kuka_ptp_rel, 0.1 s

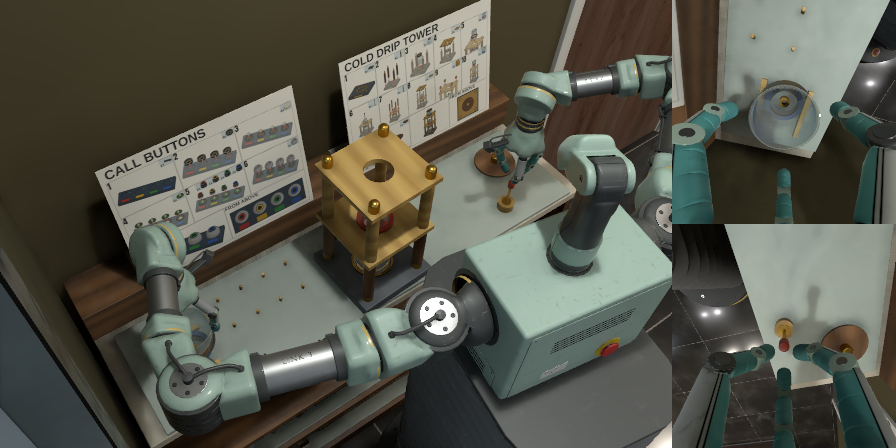R joints 102 50 -110 117 -115 92 -109, 434 -246 139, 0 0 -100, 84 -54 0, 25, tips 0 -21 146, 18 10 147, -18 10 146. L joints 106 89 -108 99 -124 107 -148, 360 560 152, 0 0 -100, -57 -82 0, 114, tips 0 65 147, 56 -32 147, -56 -33 147. Torso joints 330. Base. Camera -392 571 1345, 56 -25 -79, -41 -91 0

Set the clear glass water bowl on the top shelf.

R: GRIP(25.3)
